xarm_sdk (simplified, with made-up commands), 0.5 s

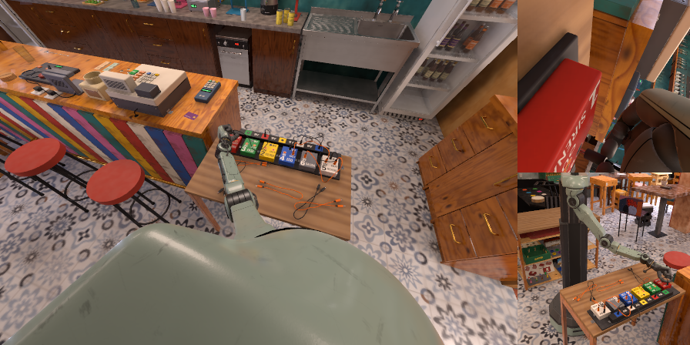R 618 633 81, 94 1 -33, -1 100 -1, 0, tips 21 44 128, 24 69 131, 8 54 76, -14 52 67. Base. Head 38 57. Camera 85 42 817, 44 34 -83, 61 -79 0
arm.set_servo_cartesian([618.3, 632.8, 81.3, -179.0, 70.5, -178.5])
arm.set_gripper_position(0)
arm.move_thumb(20.7, 43.6, 127.9)
arm.move_index(24.3, 68.7, 131.1)
arm.move_middle(8.0, 54.2, 75.6)
arm.move_ring(-13.8, 51.6, 67.0)
base.move(0.0, 0.0, 0.0)
head.move(37.5, 56.6)

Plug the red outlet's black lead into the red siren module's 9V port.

arm.set_servo_cartesian([618.1, 632.8, 78.4, -178.7, 70.4, -178.2])
arm.move_thumb(23.5, 53.7, 123.8)
arm.move_index(26.3, 57.5, 125.3)
arm.move_middle(8.0, 54.2, 76.6)
arm.move_ring(-14.0, 51.5, 68.1)
head.move(37.4, 56.6)
